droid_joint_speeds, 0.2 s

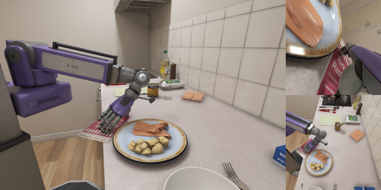R joints 64 77 9 -26 -112 101, 149 -359 -5, -2 45 -89, -100 -7 -2, 93, tips 14 -37 105, 21 130 99, 4 132 103, -13 133 99, -32 124 76. Torso joints 702. Camera -294 -743 324, 82 47 -32, 49 -87 -1

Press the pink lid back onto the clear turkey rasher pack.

[0.01, 0.00, -0.005, -0.01, 0.01, -0.01, 0.00, 0.000, 0.000, 0.000, -0.001, 0.006, -0.006, 0.000, 0.000, 0.000, 0.000, 0.000, 0.000, 0.000, 0.000, 0.000, 0.000]
